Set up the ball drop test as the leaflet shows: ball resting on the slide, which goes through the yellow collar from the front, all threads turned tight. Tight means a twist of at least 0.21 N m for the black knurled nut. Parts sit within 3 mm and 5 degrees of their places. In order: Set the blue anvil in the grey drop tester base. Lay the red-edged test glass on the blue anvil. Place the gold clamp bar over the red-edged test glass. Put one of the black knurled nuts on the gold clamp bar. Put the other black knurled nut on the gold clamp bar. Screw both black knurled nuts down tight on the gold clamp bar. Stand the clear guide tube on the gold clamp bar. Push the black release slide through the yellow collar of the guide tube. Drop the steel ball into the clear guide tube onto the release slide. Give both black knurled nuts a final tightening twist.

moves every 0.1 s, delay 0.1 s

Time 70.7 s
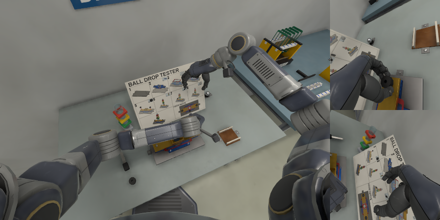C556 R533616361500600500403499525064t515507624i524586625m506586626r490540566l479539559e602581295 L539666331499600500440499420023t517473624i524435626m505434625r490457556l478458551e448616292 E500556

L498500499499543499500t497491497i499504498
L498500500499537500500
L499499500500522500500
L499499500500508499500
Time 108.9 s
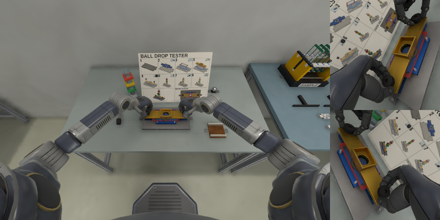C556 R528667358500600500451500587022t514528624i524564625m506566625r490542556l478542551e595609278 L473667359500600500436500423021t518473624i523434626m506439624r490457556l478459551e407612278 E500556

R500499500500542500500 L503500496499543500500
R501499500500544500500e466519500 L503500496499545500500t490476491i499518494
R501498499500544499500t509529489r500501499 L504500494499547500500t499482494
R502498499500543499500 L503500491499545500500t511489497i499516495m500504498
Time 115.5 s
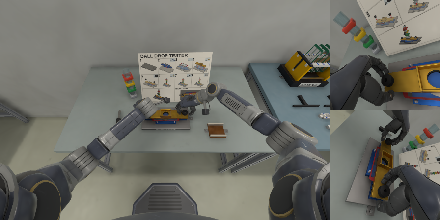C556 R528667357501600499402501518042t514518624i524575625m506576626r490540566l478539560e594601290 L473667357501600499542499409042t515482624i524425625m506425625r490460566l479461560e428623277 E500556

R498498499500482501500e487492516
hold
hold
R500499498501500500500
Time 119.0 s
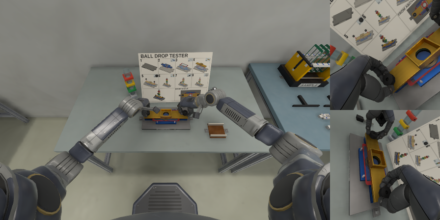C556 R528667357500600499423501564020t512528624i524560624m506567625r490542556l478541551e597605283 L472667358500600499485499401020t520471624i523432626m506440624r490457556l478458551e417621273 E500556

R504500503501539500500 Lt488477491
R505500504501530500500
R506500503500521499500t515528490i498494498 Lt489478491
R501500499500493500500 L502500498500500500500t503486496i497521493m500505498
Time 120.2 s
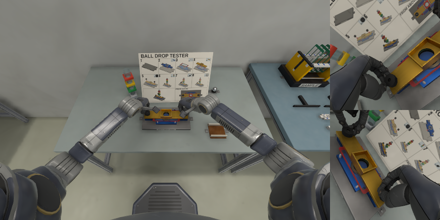C556 R526666356499600499451500587002t525545620i523558624m506565626r490541557l478541552e594612276 L472667358500600500485500401002t507457620i525436626m506444623r490457556l478458551e417621271 E500556

R505487499t489472504m500513500r500499507 Lt508506503i498508498m500498501r500500501l500501501
R502493499t495484501i500508501m500507501l501500502 Lt508507503i498508498r500501502l501501502
Rt499496500r500500502l501500502 Lt508508503i499507498m500498500r500501504l501501503
Rm500499500 L504501495t509508503r500501504l501501503
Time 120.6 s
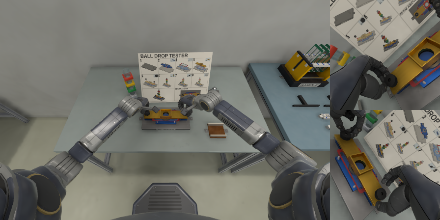C556 R527661357499600499452500588047t514515624i523576625m506577625r490540565l478540557e594611277 L471667359499600500485500401005t506459621i524435627m506442625r490458557l478459552e417621272 E500556

Rt501502500l500500502 Lr500501504l500501503
Lt508507503m500499501r500501503l500501503
Li499506499
Lr500501502l501500502
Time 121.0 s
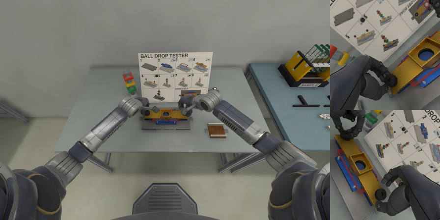C556 R527661357499600499452500588044t515517624i523576626m506576625r490540566l478539559e595611277 L472667359499600500485500401010t507463623i525435627m506441625r490459562l478460556e417621272 E500556

hold
R502499499500504500500 L504498496t508504501i499505498m500499500l500500501
R506500500501513499500 L504493496t507509501i499499499m501493500r500500502l500500501
R508503499501516499500e493508495 L504488495t507515501i500492499m500486500l500500502
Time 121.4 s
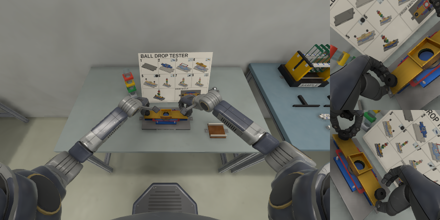C556 R528661357500600499456501590044t515517624i523576626m506576625r490540566l478540559e594611277 L472666358499600500485500401015t509467624i525434627m506440625r490460564l479460558e417621272 E500556

R505507498 L502485496t504513500i500491499m500485500r500500502
R501511499 L500488499i499492499
R500512500 L499494500
R499509500 L499498500i499499500l500501500
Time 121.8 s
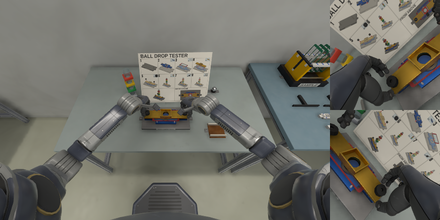C556 R529665358500600500467500594044t515517624i523576626m506576625r490540566l478540559e592614275 L472661358500600500485500401043t515482624i524424626m506424625r490460566l479460559e416620274 E500556

R499504499
hold
hold
L500499499
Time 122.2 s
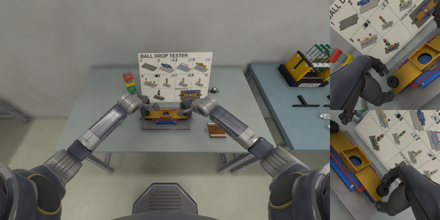C556 R529667357500600500466500594044t515517624i523576626m506576625r490540566l478540559e591615274 L472661358500600500485500401044t515483624i523424626m506423625r490460566l479461559e416620274 E500556

hold
hold
R498500501t500507500i500492500m500492500
R496500502t500512500i500487500m500488500
Rt500511500i500487500m500488500
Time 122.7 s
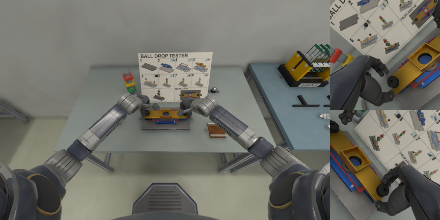C556 R529667358500600500466500594041t515518624i523575626m506575625r490540566l478540559e591615275 L472661358500600500485499401044t515483624i523424626m506423625r490460566l479461559e416620274 E500556

Rt500511500i500493500m500494500
Rt500501500i500498500m500499500
Rt501512497i499493498m500495498r500500499
Rt502523492i498487495m499489495r500500497l501500498
Rt503528490i498484494m499487494
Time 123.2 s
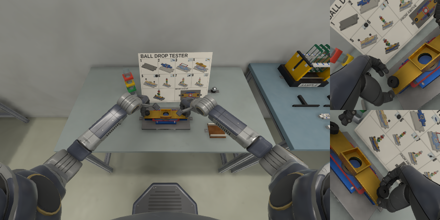C556 R528667358500600500466500594025t515525625i524565626m507565626r490540566l478540559e590615276 L472661358500600500485500401044t515483624i523424626m506423625r490460566l479461559e416620274 E500556

R500499499500502500500i498485495r500500497l501501497
R500499499500511500500t504530489i498483494m500486494r500500497
R500499499500520500500l501500498
R500499499500524500500t506530489r500500497l500500498
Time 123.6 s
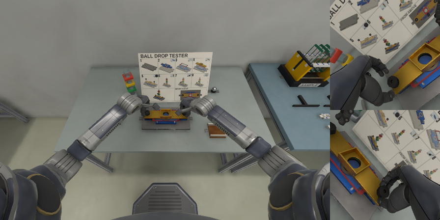C556 R528667358500600500473501596022t513527624i524564626m506564625r490540562l479540556e589616275 L472661358500600500485499401044t515483624i523424626m506423625r490460566l479461559e416620274 E500556

R500499499500524500500t508529490i497485495l500500498e483508502
R501499499501524500500t511527490m498485494r500501497l500500498
R501499499501523500500t514526491i497488496m498485494l500501498
R502499499500515499500t516525492m498485494r500501498l500501498
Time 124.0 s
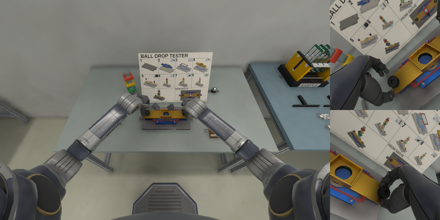C556 R528667358500600500508500600021t507527624i525561625m508565625r490540559l478540553e581621274 L472661358500600500485500401044t515483624i523424626m506423625r490460566l479461559e416620274 E500556

Rt515523493i497491497m498485494
R503499499500502500500r500501499l500501499
Rt515522493
R501499499500500500500r500502499
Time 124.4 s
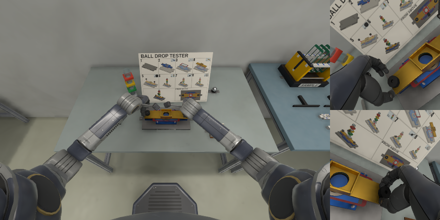C556 R528667358500600500521500598021t510527624i525560625m507566626r490541557l478542552e579621275 L472661358500600500485499401044t515483624i523424626m506423625r490460566l479461559e416620274 E500556

hold
hold
hold
R500499499500500500500t513522493
hold
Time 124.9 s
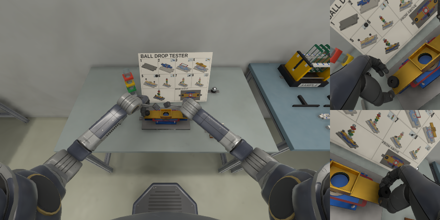C556 R527667358500600500520500598021t512527624i524560625m507566626r490543556l478542551e578621275 L472661358500600500485500401044t515483624i523424626m506423625r490460566l479461559e416620274 E500556

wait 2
Rt511522493i498492497
Rt506510498i499496499m499493498
Rt499500500i500501500m500500501
Rt500498500i500502500m500502500
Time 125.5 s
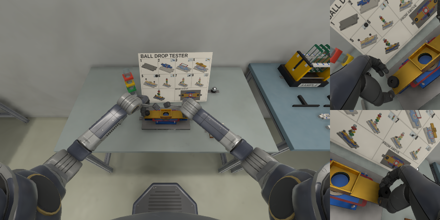C556 R527667358500600500519500598022t513526624i524561625m507567626r490543556l478542551e578621275 L472661358500600500485500401044t515483624i523424626m506423625r490460566l479461559e416620274 E500556

Rt500498500i500503500m500503500
Rt501497500i500504500m500503499
Rt501493500i500511500m500507499r500499502l500499502
Rt502492500i500513500m500507499r500499504l500499503
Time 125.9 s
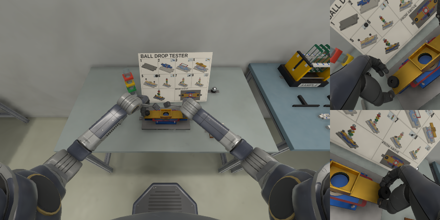C556 R527667358500600500520500598029t513523624i524565625m507570626r490543556l478542551e578621276 L472661358500600500485500401044t515483624i523424626m506423625r490460566l479461559e416620274 E500556

Rt501495500r500497505l501498505
Rt501498500i499504500r500499506l501499503
Rl500500502
R501494499500501500500m499500500r500501503l500500502 L500492499
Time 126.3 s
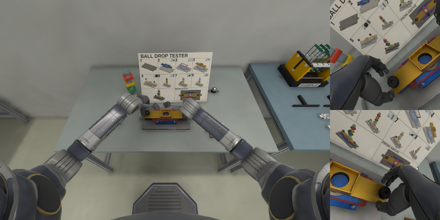C556 R527667358500600500520500598044t514517624i524576625m507576625r490540563l478540556e578621276 L472661358500600500485500401044t515483624i523424626m506423625r490460566l479461559e416620274 E500556

R503485499r500500502 L500481499
R503475499500501500500 L500473499
R502469499r500499501l500500501 L500469498
R500471499 L500474498
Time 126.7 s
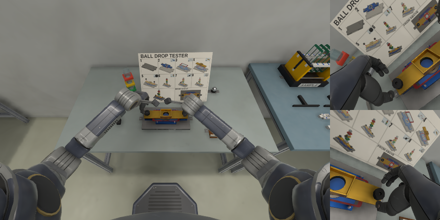C556 R528660358500600500522500598044t514517624i523576625m506576625r490540565l478540558e579620277 L472653358500600500485500401044t515483624i523424626m506423625r490460566l479461559e415619276 E500556

R500476499e504492512 L500483499
R500487499r500500501l501499501e503494509 L500491499
R501498499e500498503
hold
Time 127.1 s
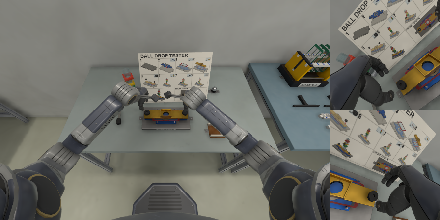C556 R528651358500600500522500598044t514517624i523576625m506576625r490540566l479540559e580618280 L472646358500600500485500401044t515483624i523424626m506423625r490460566l479461559e414616279 E500556

R500501499
hold
R500500499
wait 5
B501500502
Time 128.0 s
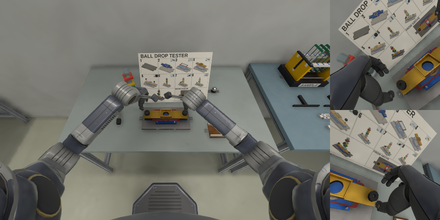C556 R528652358500600500521500598044t514517624i523576625m506576625r490540566l479539559e580618280 L472646358500600500485500401044t515483624i523424626m506423625r490460566l479461559e414616279 E500556

B504499511
B510498528
B516497545
B520496557
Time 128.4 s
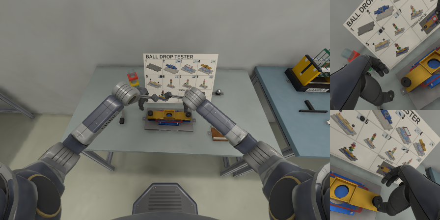C556 R528652359500600500521500598044t514517624i523576625m506576625r490540566l479539559e581618279 L472646359499600500485500401044t515483624i523424626m506423625r490460566l479461559e415616281 E500556

B522495561
B521496560
B518497552
B514497539
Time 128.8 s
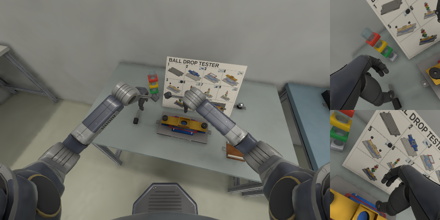C556 R528652358500600500521500598044t514517624i523576625m506576625r490540566l479539559e581618277 L472646358500600499485499401044t515483624i523424626m506423625r490460566l479461559e415616279 E500556

B508498522
R501499497500500500500
hold
hold
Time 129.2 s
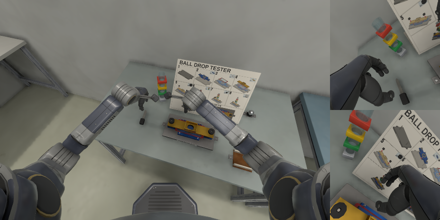C556 R528652357500600500522500598044t514517624i523576625m506576625r490540566l479539559e580618279 L472646357500600500485499401044t515483624i523424626m506423625r490460566l479461559e414616278 E500556

hold
hold
hold
hold
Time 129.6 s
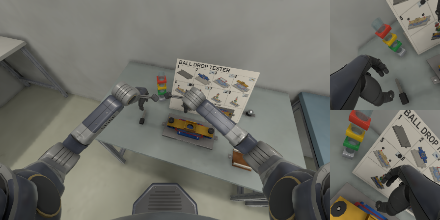C556 R528652358500600500521500598044t514517624i523576625m506576625r490540566l479539559e580618280 L472646358500600500485499401044t515483624i523424626m506423625r490460566l479461559e414616279 E500556

R500499499
hold
hold
R495492505500498500500t501492500i500509500m500509500 L500500499501502500500t500501500i500499500m500499500
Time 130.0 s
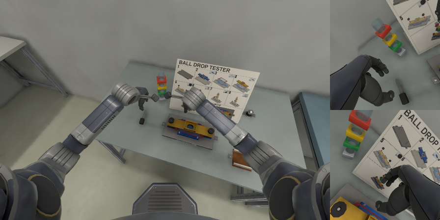C556 R528652358500600500521500598044t514517624i523576625m506576625r490540566l479539559e580618280 L472646358500600500485500401044t515483624i523424626m506423625r490460566l479461559e414616279 E500556

R490483511500497500500t501488500i500513500m500513500 L499501498502505501500
R484472519500495500500t500489500 L498503497502510502500
R478464526500492500500m500505500 L498505496503515503500
R474458530500491500500 L497507495505520503500
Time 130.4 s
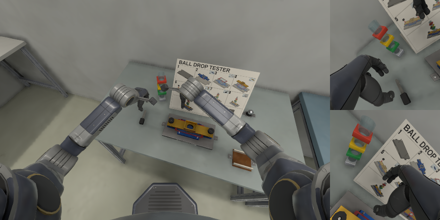C556 R523643365500600500515500599068t515506624i523588625m506589625r490540566l479539559e578614288 L472647357498600502474502404046t515484624i523423626m506423625r490460566l479461559e413617277 E500556

R472456531501491500500e484465539 L497508494507525504500e483496487
R472455530501491500500e482463536 L496508493508527505500
R473457531500491500500e478463531 L496509493507528505500
R471462533500490501500e473464527 L496509494507528504500
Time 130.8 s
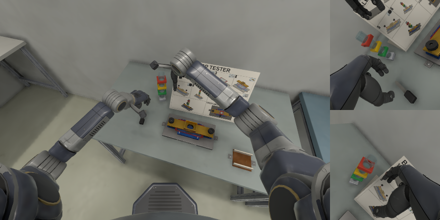C556 R511624379501600499501500600069t515504624i523589625m506589625r490540566l479539559e571599305 L470651356494599514440508421046t515484624i523423626m506423625r490460566l479461559e406615271 E500556

R470471535501490501500 L496509494507527504500
R472492533501491500500 L496509494507527505500
R477512528501493500500 L495509494507528505500
R486522518 L495509494507528505500
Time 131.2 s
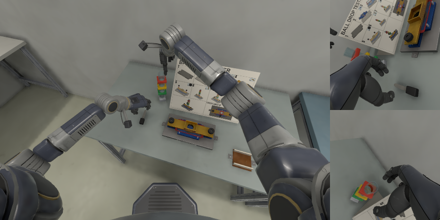C556 R498616394500600499487501599069t515504624i523589625m506589625r490540566l479539559e558585314 L469655354496596527412509453046t515484624i523423626m506423625r490460566l479461559e398608270 E500556

R495523508 L496509493508528505500
R501517502 L498509493508528505500
R502509499 L498509494507527505500
L498509495506525504500
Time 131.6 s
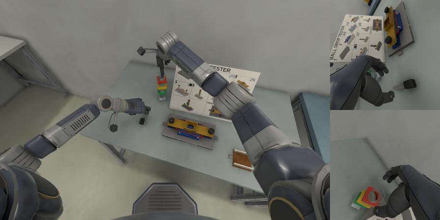C556 R495624398500600500485500599069t515504624i523589625m506589625r490540566l479539559e552585314 L467659352502592539400505494046t515484624i523423626m506423625r490460566l479461559e394603272 E500556

L498510496506522503500
L498516497504513502500
L499520497
L500515498500501501500e504503502
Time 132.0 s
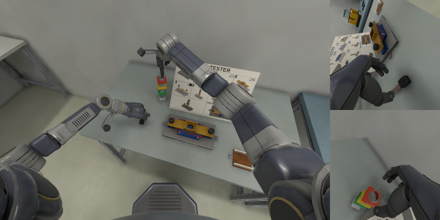C556 R495625398500600500486500599069t515504624i523589625m506589625r490540566l479539559e552585314 L465666351509590543402501520046t515484624i523423626m506423625r490460566l479461559e396605273 E500556

L501508499
hold
hold
L500499499
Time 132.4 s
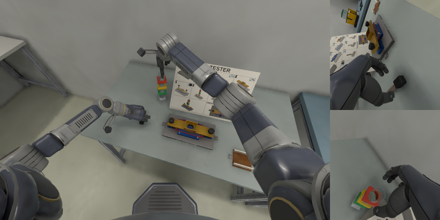C556 R495625398500600500486500599069t515504624i523589625m506589625r490540566l479539559e552585314 L465669351509590543402500520046t515484624i523423626m506423625r490460566l479461559e397606273 E500556

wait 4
R502499498
hold
hold
hold
R501512498
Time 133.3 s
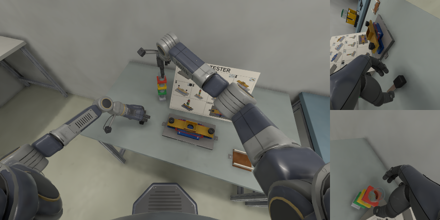C556 R495625398500600500486500599069t515504624i523589625m506589625r490540566l479539559e553586314 L465669351509590543402500520046t515484624i523423626m506423625r490460566l479461559e397606273 E500556

R501524498
R501530498
R501528498
R501521498
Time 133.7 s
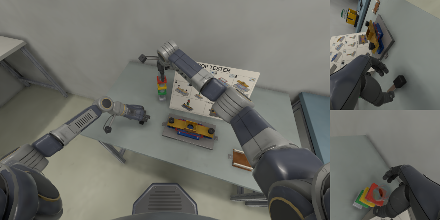C556 R495633397500600500486500599069t515504624i523589625m506589625r490540566l479539559e552589313 L465669351509590543402500520046t515484624i523423626m506423625r490460566l479461559e397606273 E500556

R501513498e499501499
R501506499
R502501499
hold
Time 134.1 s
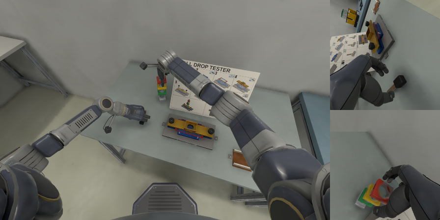C556 R495641397500600500486500599069t515504624i523589625m506589625r490540566l479539559e552591312 L465669351509590543402500520046t515484624i523423626m506423625r490460566l479461559e397606273 E500556

hold
Rt500504500i500496500m500496500
Rt500512500i500488500m500488500
Rt500512500i500488500m500488500
Rt500511500i500488500m500488500
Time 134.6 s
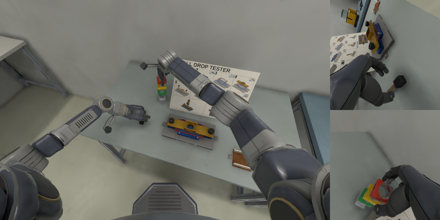C556 R495641397500600500486500599054t515512625i523581625m506581625r490540566l479539559e552591312 L465669351509590543402500520046t515484624i523423626m506423625r490460566l479461559e397606273 E500556

Rt500510500i500490500
Rt500504500i500495500m500495500
Rt501508498i500497499m500496498r500500499
Rt502519496i499492498m500491497r500500497l500500498
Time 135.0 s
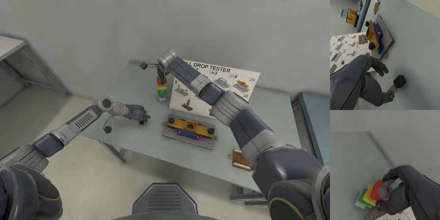C556 R495640397500600500486500599042t514517625i524574626m506575626r490540566l479539559e552591312 L465669351509590543402500520046t515484624i523423626m506423625r490460566l479461559e397606273 E500556

Rt503528493i499487497m500487496
R501498499r500500497l501500497
R501496499t502529493i498484497m499485496r500500497
R501491499l501501498
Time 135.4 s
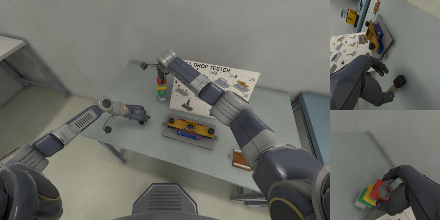C556 R495641397500600500486500599040t515519624i524574625m507574625r491540563l479539557e552591312 L465669351509590543402500520046t515484624i523423626m506423625r490460566l479461559e397606273 E500556

R501484498t502529492r500500497l500500498
R501481497
R500480495t502528493i499485497r499500497l500500498
R499479492500498500500
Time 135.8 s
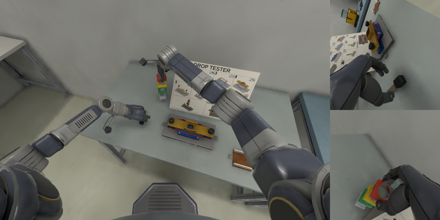C556 R495635397500600500486500599040t515518624i523573626m506573625r491540560l479539554e553590312 L465669351509590543402500520046t515484624i523423626m506423625r490460566l479461559e397606273 E500556

R497477487501496500500
R494471475501492500500t502526493i499487497m500487496r500501498l500501498
R491464462501488499500
R489458455502486499500t502525494m500488496e517497500 L501499498
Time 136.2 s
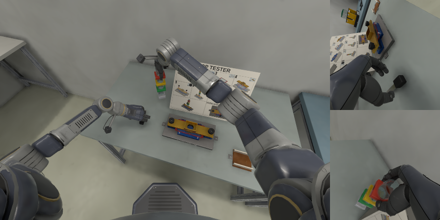C556 R493623389500600501477499597040t515518624i524573626m506573625r490540558l479540552e557590312 L465669351509590543402500520046t515484624i523423626m506423625r490460566l479461559e397606273 E500556

R488457452502485499500r500502499l500501499e514493502
R487457451501485498500e508491503
R488457450501484498500e505490504
R494460447501483499500e507492502
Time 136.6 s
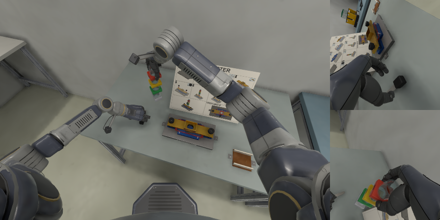C556 R487605369502600505455496589040t515518624i524573626m506573625r490542556l478542551e563588312 L465669351509590543402500520046t515484624i523423626m506423625r490460566l479461559e397606273 E500556

R501465444502483499500e511495500
R512474442502483499500e517500496
R522484440501483499500e524508491
R533494444501483499500e532516484
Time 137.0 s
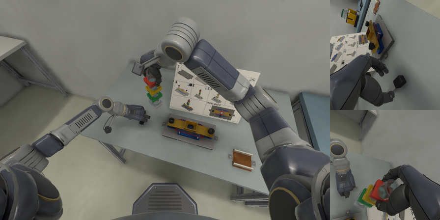C556 R489592344502600509434494575040t515518624i524573626m506573625r490542556l478542551e568587312 L465669351509590543402500520046t515484624i523423626m506423625r490460566l479461559e397606273 E500556

R542503451502483500500e538523474
R550514465502482500500e544532460
R556522480502481500500e544538446
R557528496501482500500
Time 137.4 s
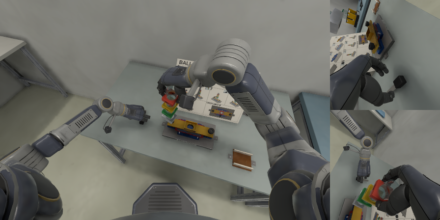C556 R508595327499599514417492555040t515518624i524573626m506573625r490542556l478542551e585597300 L465669351509590543402500520046t515484624i523423626m506423625r490460566l479461559e397606273 E500556

R554530508501484500500
R549531512502486500500
R541530512502487501500
R527528507501492500500
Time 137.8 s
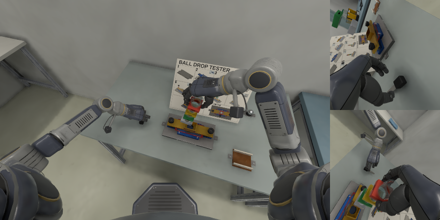C556 R530609330495599516406490534040t515518624i524573626m506573625r490542556l478542551e595611276 L465669351509590543402500520046t515484624i523423626m506423625r490460566l479461559e396606273 E500556

R513524503501497499500
R504516500
R501508499
hold
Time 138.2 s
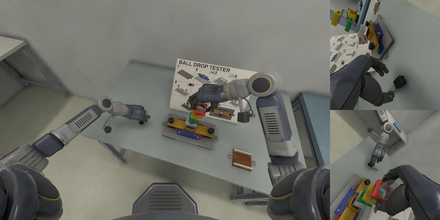C556 R536618332494598516405489529040t515518624i524573626m506573625r490542556l478542551e593617266 L465669351509590543402500520046t515484624i523423626m506423625r490460566l479461559e397606273 E500556

R500500499500500500500
hold
hold
hold
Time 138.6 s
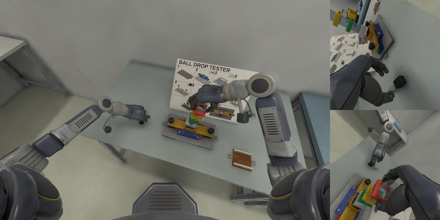C556 R536619332494599516405490529040t515518624i524573626m506573625r490542556l478542551e593618266 L465669351509590543402500520046t515484624i523423626m506423625r490460566l479461559e397606273 E500556

hold
hold
hold
hold
R499501498501500500500
